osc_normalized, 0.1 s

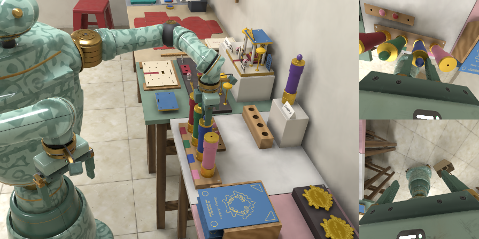R 434 -96 284, 0 0 -100, 0 -100 0, 110. L 442 427 202, 1 1 -100, 78 -63 0, 32. Base. Camera 990 -368 941, -51 60 -61, 75 66 4

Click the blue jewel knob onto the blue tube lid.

[0.000, 0.000, 0.000, 0.000, 0.000, 0.000, -1.00, 0.001, 0.001, 0.003, 0.000, 0.000, 0.000, 0.42, 0.000, 0.000, 0.000]
